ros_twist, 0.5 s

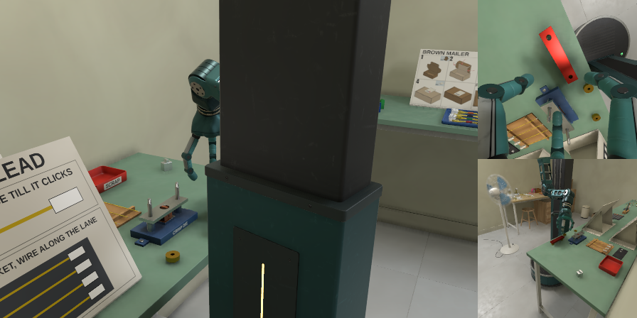R 115 379 116, 1 -3 -100, -73 -68 2, 89, tips 0 -51 153, 49 28 153, -44 25 153. Base. Camera -626 -338 514, 72 61 -34, 65 -76 1

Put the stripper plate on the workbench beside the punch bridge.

twist: {linear: {x: -0.212, y: 0.072, z: -0.027}, angular: {x: 0.05, y: 0.00, z: 0.00}}
gripper: {position: 0.090}
thumb: {thumb_x: 0.000, thumb_y: 0.000, thumb_z: 0.000}
index: {index_x: -0.005, index_y: -0.003, index_z: 0.002}
middle: {middle_x: 0.000, middle_y: 0.000, middle_z: 0.000}
cmd_vel: {linear: {x: 0.000, y: 0.000}, angular: {z: 0.000}}
